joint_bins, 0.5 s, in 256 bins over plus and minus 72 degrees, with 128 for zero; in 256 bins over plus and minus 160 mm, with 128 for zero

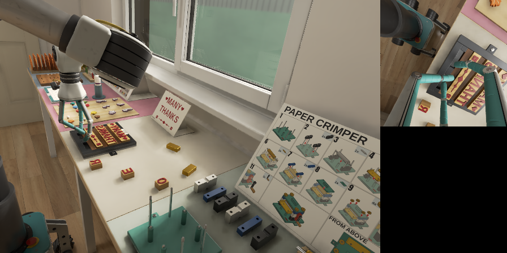R joints 64 31 -96 118 -119 84 -91, 299 -25 43, 0 0 -100, 100 0 0, 49, tips 0 21 186, 30 18 200, -31 18 199. Torso joints 406. Base. Camera 140 -860 495, 56 70 -44, 80 -59 9

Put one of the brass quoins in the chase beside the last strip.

127 128 127 124 126 125 126 71 128 128 128 128 128 128 128 128 128 128 128 128 128
